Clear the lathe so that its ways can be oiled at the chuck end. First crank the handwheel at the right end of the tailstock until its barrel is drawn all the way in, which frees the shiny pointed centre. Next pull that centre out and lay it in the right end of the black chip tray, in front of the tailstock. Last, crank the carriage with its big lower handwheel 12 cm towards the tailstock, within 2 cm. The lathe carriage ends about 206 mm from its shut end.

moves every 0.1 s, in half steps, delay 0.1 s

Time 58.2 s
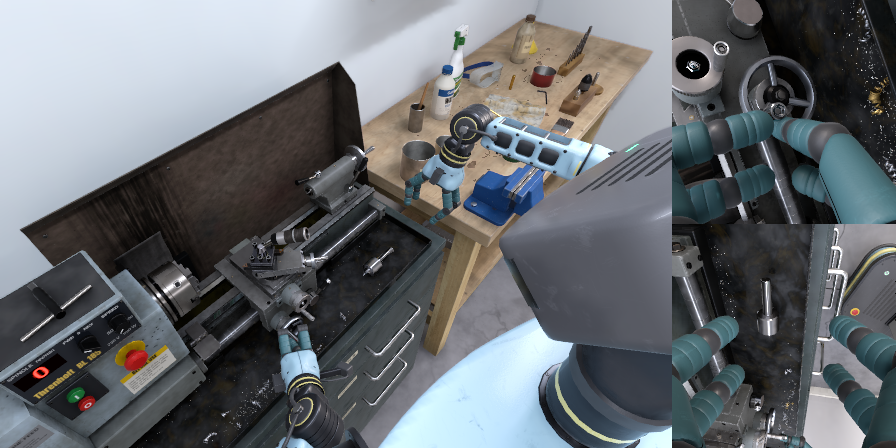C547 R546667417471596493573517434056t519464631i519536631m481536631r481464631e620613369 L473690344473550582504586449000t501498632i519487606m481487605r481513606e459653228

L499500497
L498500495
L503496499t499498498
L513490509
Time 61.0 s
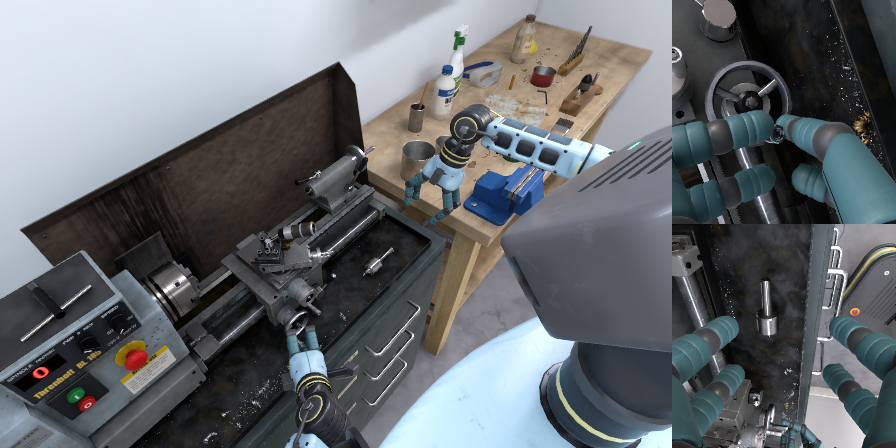C547 R546667417471596493573517434056t519464631i519536631m481536631r481464631e620613369 L476696347473550582504586449000t501502633i519487606m481487605r481513606e464656231

L508464506t499494497
hold
hold
Lt499493497
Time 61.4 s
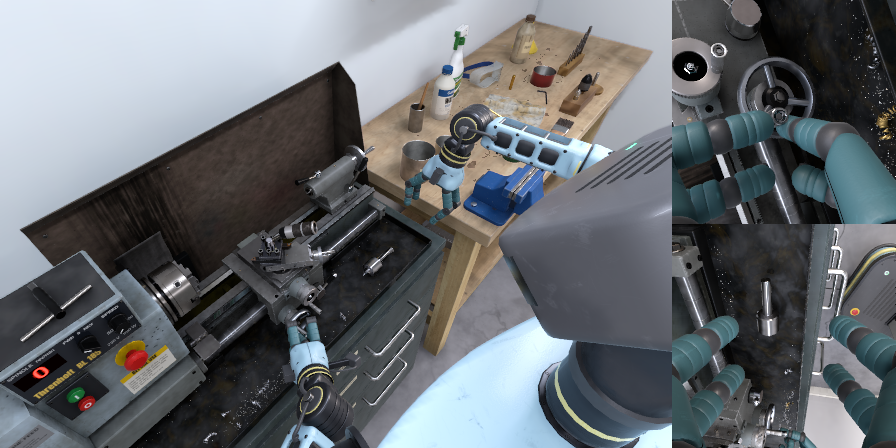C547 R546667417471596493573517434056t519464631i519536631m481536631r481464631e620613369 L477691348473550582504586449000t501502633i519487606m481487605r481513606e462657233

Lt499493497
Lt499493497
L501498498
Lt499494497
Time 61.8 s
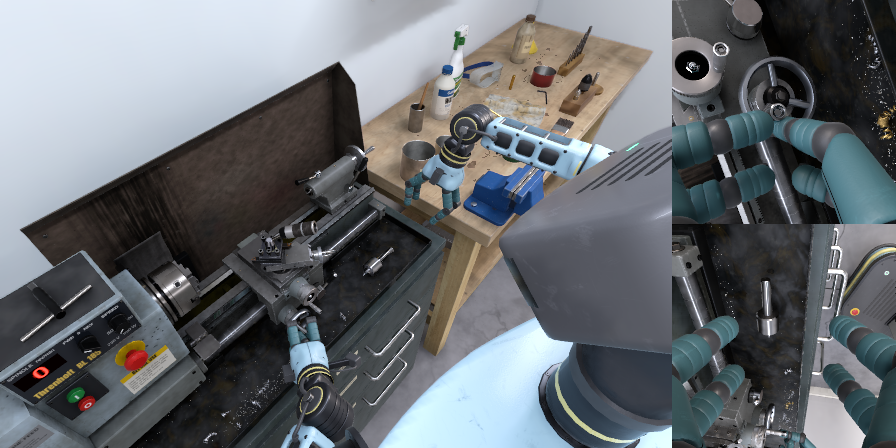C547 R546667417471596493573517434056t519464631i519536631m481536631r481464631e620613369 L477690348473550582504586449000t501499632i519487606m481487605r481513606e462657233

hold
Lt499496498
L498500495t499497498
Lt499498499
L503496499t499499499
L512490511
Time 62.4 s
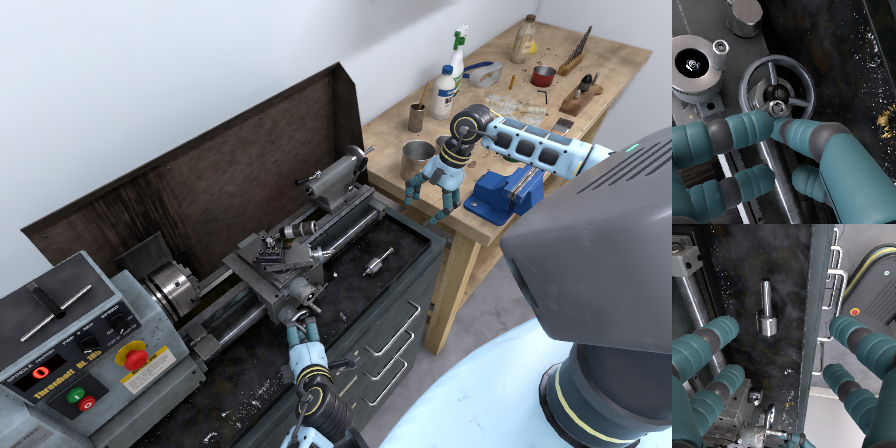C547 R547667417471596493573517434056t519464631i519536631m481536631r481464631e620613369 L476690348473550582504586449000t501496631i519487606m481487605r481513606e462656232

L528486528t499500499
L543488543t499501499
L552500552t499501500
L552514552
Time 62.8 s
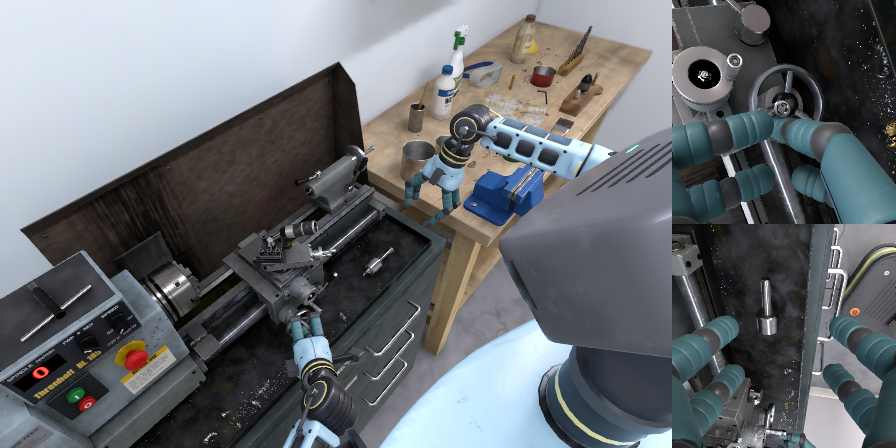C547 R546667416471596493573517434056t519464631i519536631m481536631r481464631e620613369 L479689351472550582504586449000t501497631i519487606m481487605r481513606e464659236

L543530543
L531542527t499501500
L514552512t499502500
L501556498t499504501e506502505
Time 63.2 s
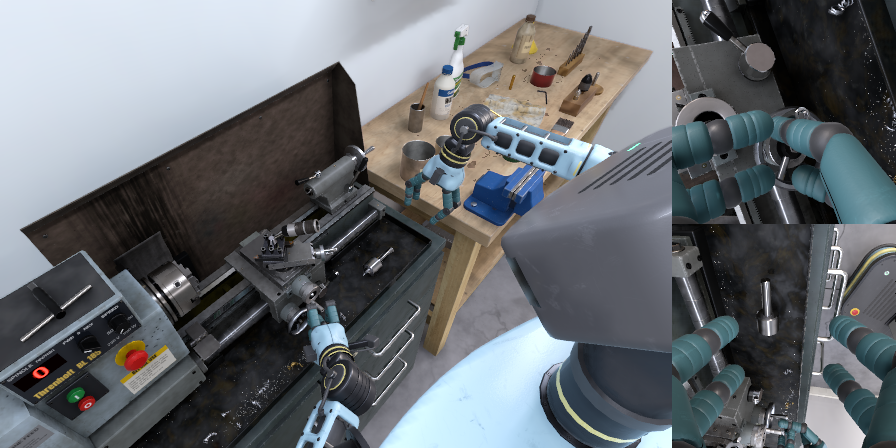C547 R547667417471596493573517434056t519464631i519536631m481536631r481464631e620613369 L486692358472550582504586449000t501496631i519487606m481487605r481513606e471663243

L495548493t499505502
L495536493t499506502
L500520500t499507502
L506508505t499508502
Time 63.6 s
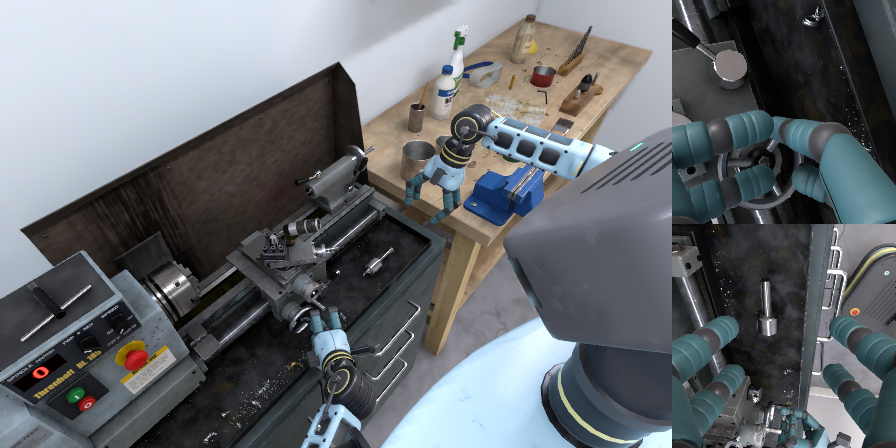C547 R547667417471596493573517434056t519464631i519536631m481536631r481464631e620613369 L486699358473550582504586449000t501496631i519487606m481487605r481513606e472663243

L507504508
L504504505
L494508490t499500500
L480510474t500497499
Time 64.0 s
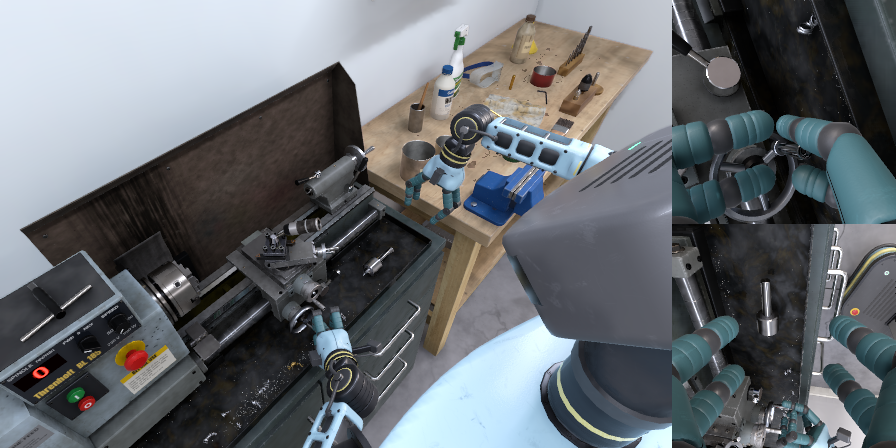C547 R547667417471596493573517434056t519464631i519536631m481536631r481464631e620613369 L487701360472550582504586449000t501503633i519487606m481487605r481513606e473664244

L465508459
L454500449t500498499
L454484449t499498499
L461466457t498498499
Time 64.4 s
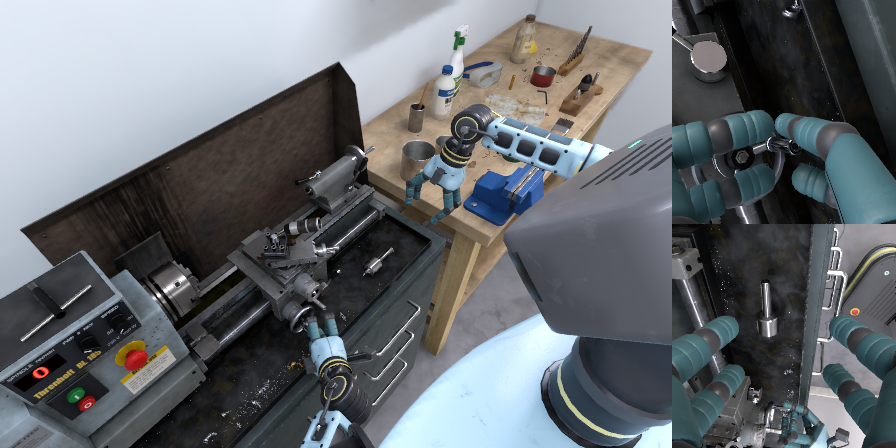C547 R547667417471596493573517434056t519464631i519536631m481536631r481464631e620613369 L484702356473550582504586449000t503502633i519487606m481487605r481513606e470662240

L477452475t498497499
L489444490t498496498e475490496
L503444504e484496510
L509448509t498494497
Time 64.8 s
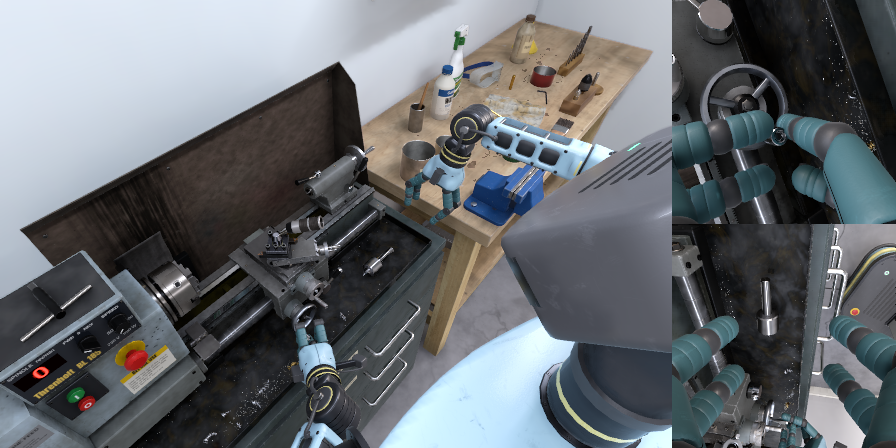C547 R547667417471596493573517434056t519464631i519536631m481536631r481464631e620613369 L480697351473550582505586449000t502503634i519487606m481487605r481513606e466659235

L508464506t499494497
Lt499493497
L501490498
Lt499492497
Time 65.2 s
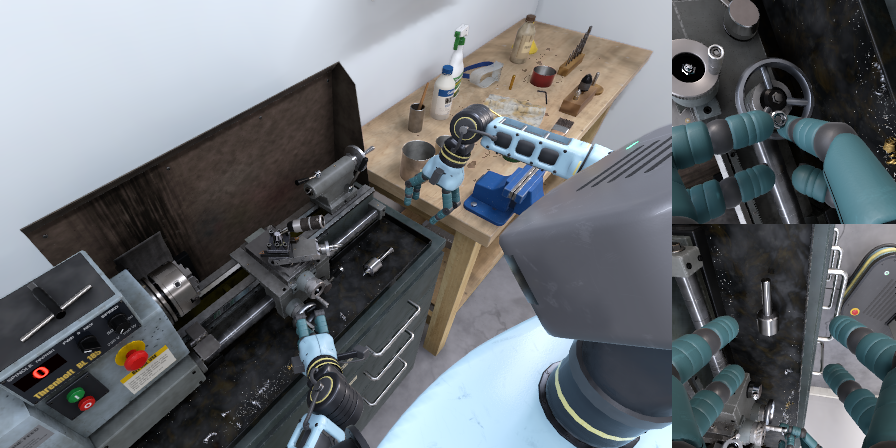C547 R546667417471596493573517434056t519464631i519536631m481536631r481464631e620613369 L480691352473550582504586449000t501502633i519487606m481487605r481513606e465659237

Lt499493497
Lt499494497
Lt499496498
Lt499496498
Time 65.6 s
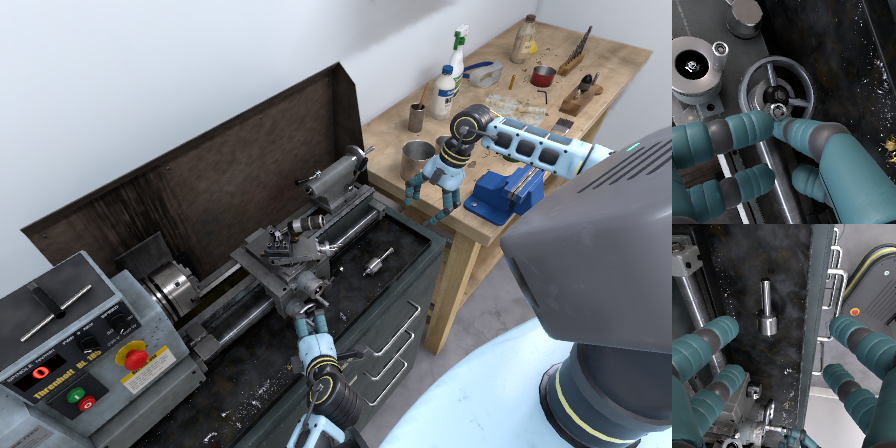C547 R546667417471596493573517434056t519464631i519536631m481536631r481464631e620613369 L480690352473550582504586449000t501499632i519487606m481487605r481513606e465659237

hold
L498500495t499497498
hold
L503494499
L512490511t500498498
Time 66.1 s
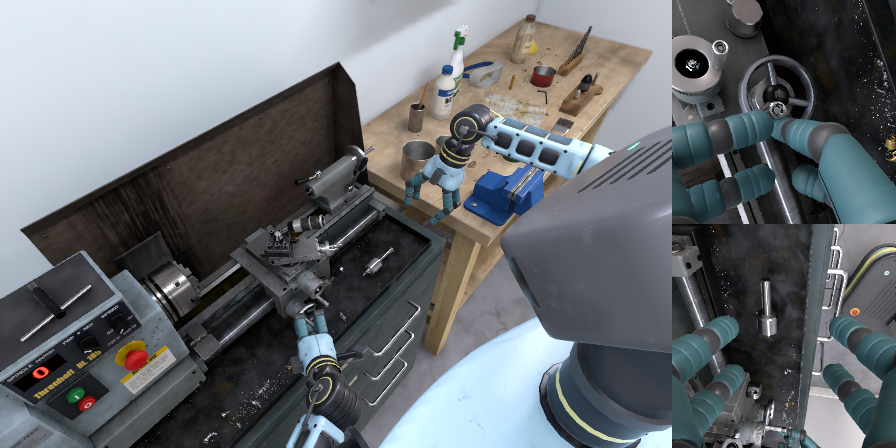C547 R547667417471596493573517434056t519464631i519536631m481536631r481464631e620613369 L480690352473550582504586449000t501497632i519487606m481487605r481513606e464659237

L528486528t500499498
L543488543t500499499
L552498552t499499499
L554512553t499499499
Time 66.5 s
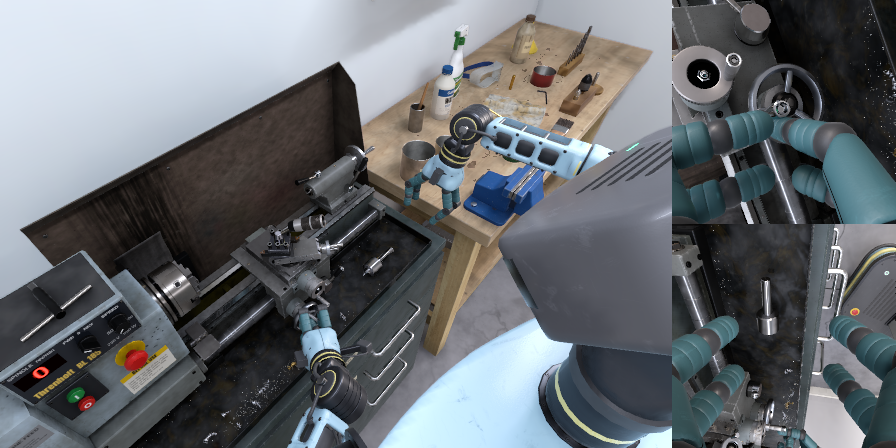C547 R546667416471596493573517434056t519464631i519536631m481536631r481464631e620613369 L483689355472550582504586449000t502497631i519487606m481487605r481513606e467661240

L543530543t499499499
L531544527
L513554509
L501556498t499503501
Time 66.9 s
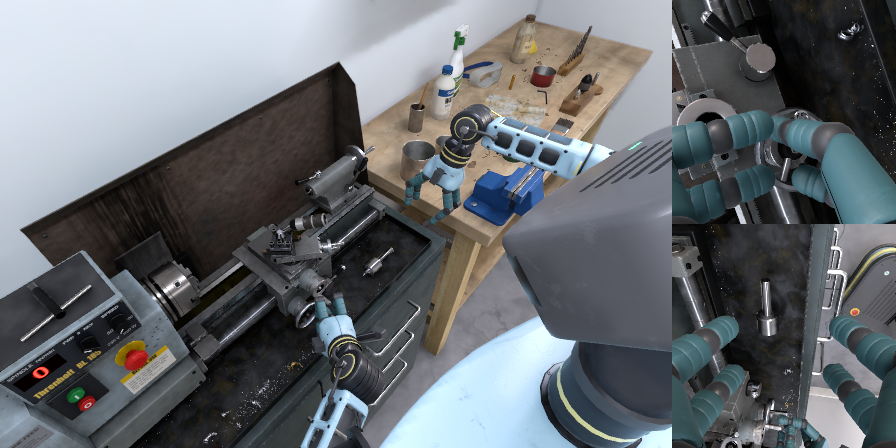C547 R547667417471596493573517434056t519464631i519536631m481536631r481464631e620613369 L490692362472550582504586449000t502495630i519487606m481487605r481513606e474664247

L495548493t499504502
L495536493t499506502e497500501
L500520500t499507503e498500508
L505508507t499508503
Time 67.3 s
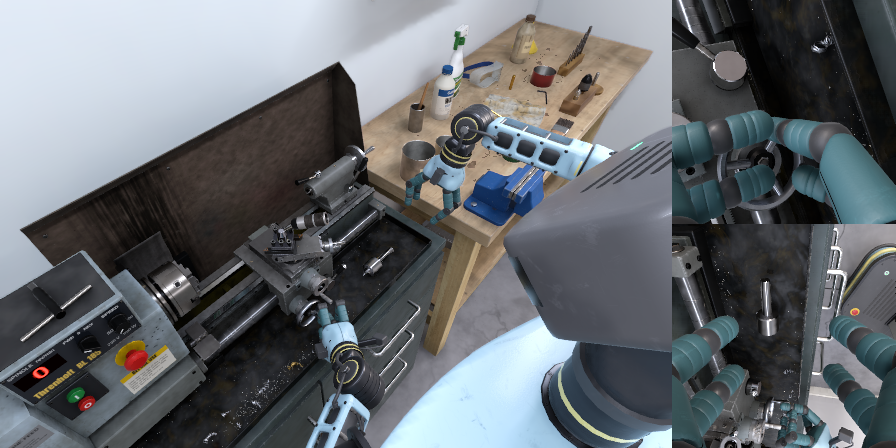C547 R547667417471596493573517434056t519464631i519536631m481536631r481464631e620613369 L490700363473550582504586449000t502493629i519487606m481487605r481513606e475664247

L507502508t498508503
L504502505t498508503
L492506489t499504502
L480510474t500499500
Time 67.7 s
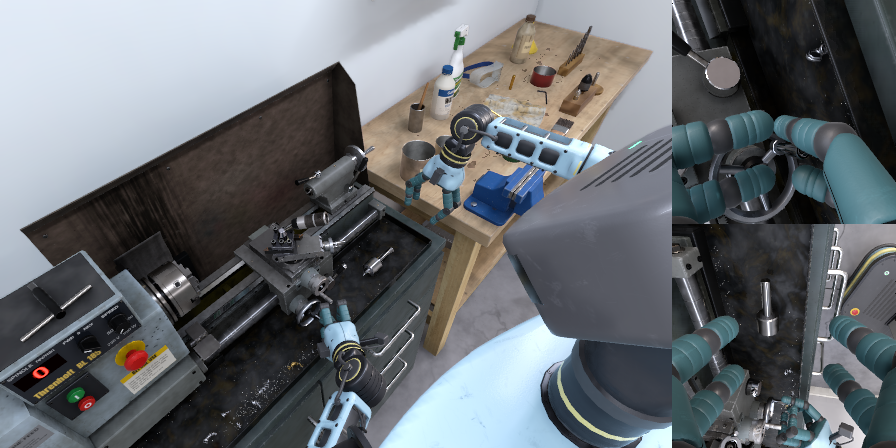C547 R547667417471596493573517434056t519464631i519536631m481536631r481464631e620613369 L491701364472550582504586449000t501502633i519487606m481487605r481513606e475665249

L465508459t500498499
L454500449
L454484449t499498498
L461466457t498496498
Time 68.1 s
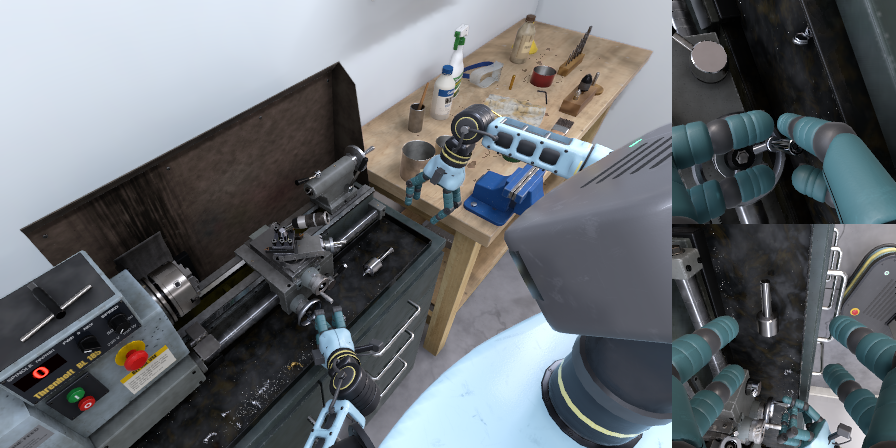C547 R547667417471596493573517433056t519464631i519536631m481536631r481464631e620613369 L488702360473550582504586449000t502504634i519487606m481487605r481513606e473663245

L476452472t499495497
L490444488t498495497
L503444504t499495497
L509450509t499494497e493502517
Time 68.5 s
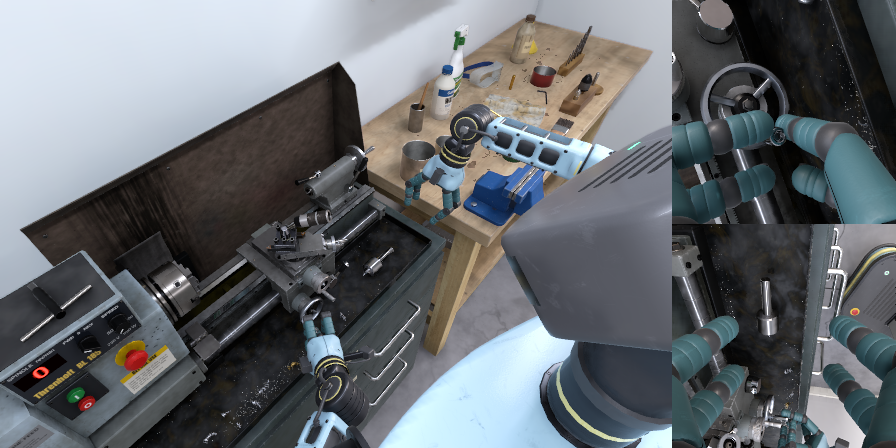C547 R547667417471596493573517434056t519464631i519536631m481536631r481464631e620613369 L483697355473550582504586449000t501502633i519487606m481487605r481513606e468661240

L508464506
hold
hold
Lt499493497
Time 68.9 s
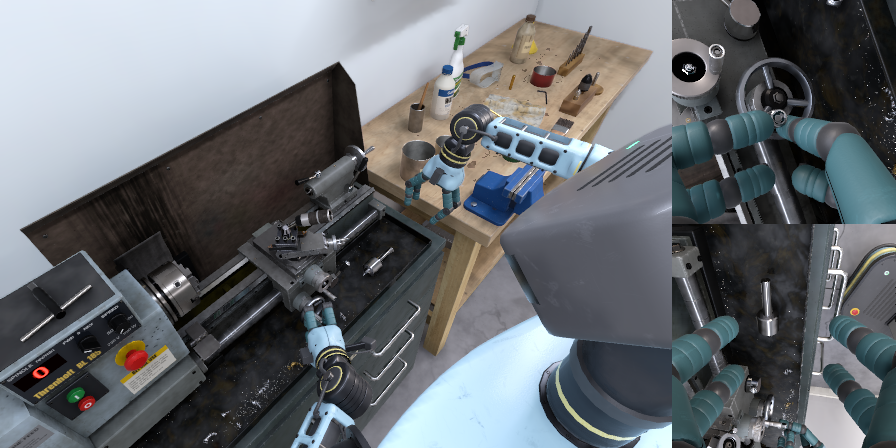C547 R547667417471596493573517434056t519464631i519536631m481536631r481464631e620613369 L484691356472550582504586449000t501502633i519487606m481487605r481513606e467661241

Lt499493497
Lt499493497
L501498498
hold
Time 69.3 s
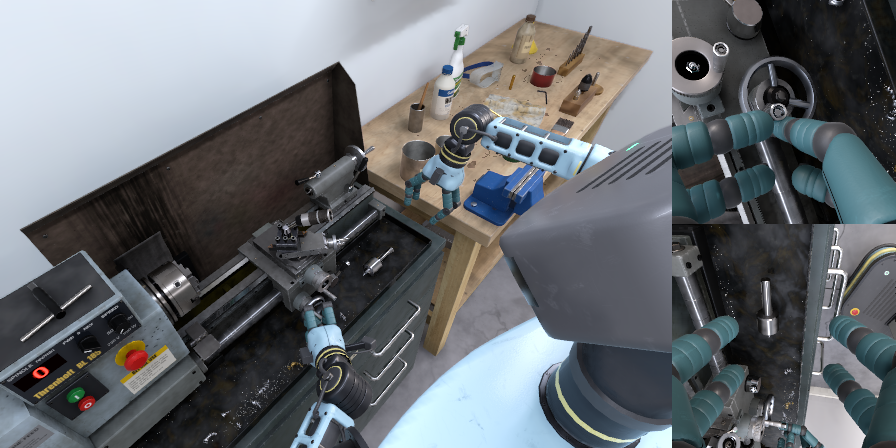C547 R546667417471596493573517434056t519464631i519536631m481536631r481464631e620613369 L484690356473550582504586449000t501499632i519487606m481487605r481513606e467661242

hold
L498500495t499497499
L497500494t499498499
L503496499
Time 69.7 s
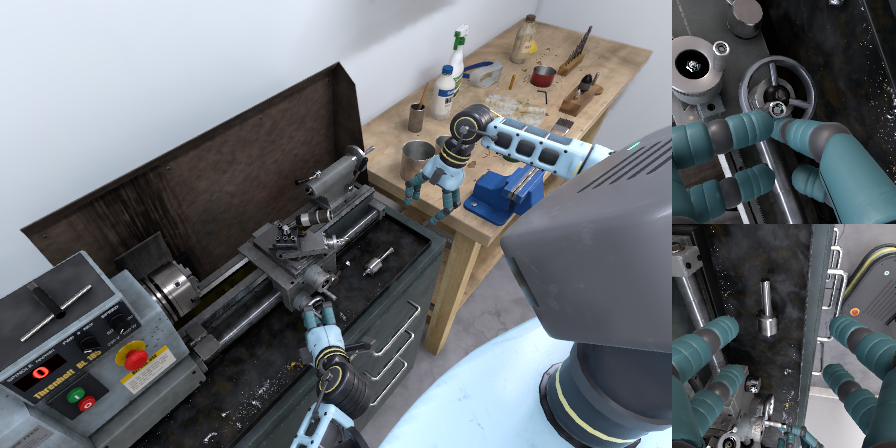C547 R547667417471596493573517434056t519464631i519536631m481536631r481464631e620613369 L484690356473550582504586449000t501496631i519487606m481487605r481513606e467661241

L512490511t499498499
L528486528t499499499
L543488543t499499499
L551498554
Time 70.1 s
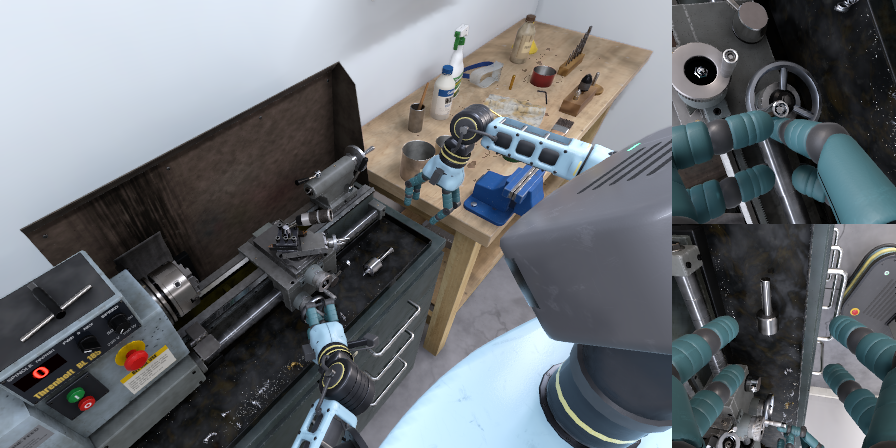C547 R546667416471596493573517434056t519464631i519536631m481536631r481464631e620613369 L486689358472550582505586449000t501496631i519487606m481487605r481513606e468662243

L551512554t499500499
L541530542t499501500
L529544526
L513554509t499503501
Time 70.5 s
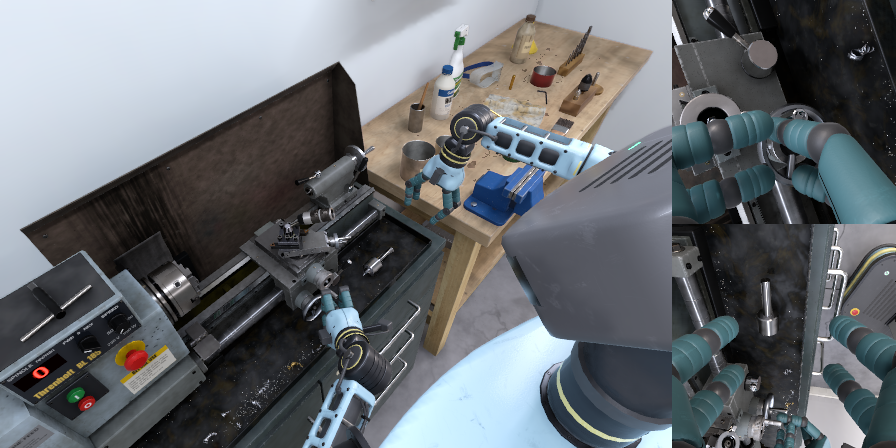C547 R547667417471596493573517434056t519464631i519536631m481536631r481464631e620613369 L493691366472550582504586449000t501494630i519487606m481487605r481513606e475665251

L501554498
L495548493t499504501
L495536493
L500520500t499506502e498500508
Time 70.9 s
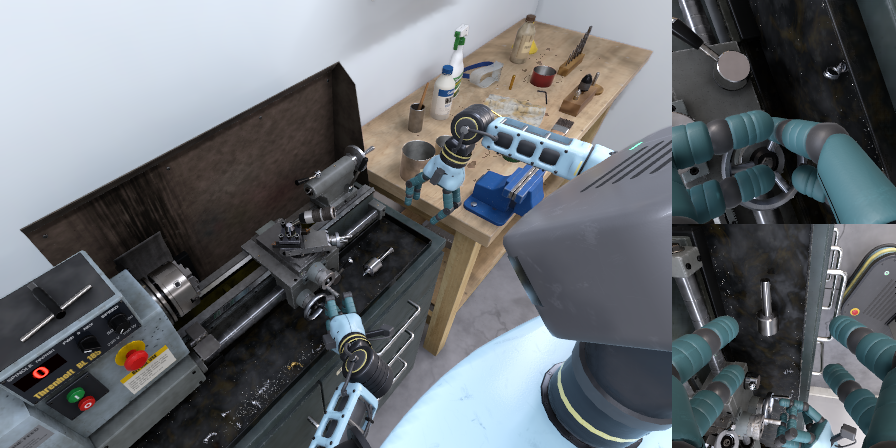C547 R547667417471596493573517434056t519464631i519536631m481536631r481464631e620613369 L494699367473550582504586449000t501493630i519487606m481487605r481513606e477665252

L506508505t499507502
L507502508t499508503
L503504504t499509503
L491506491t499504501
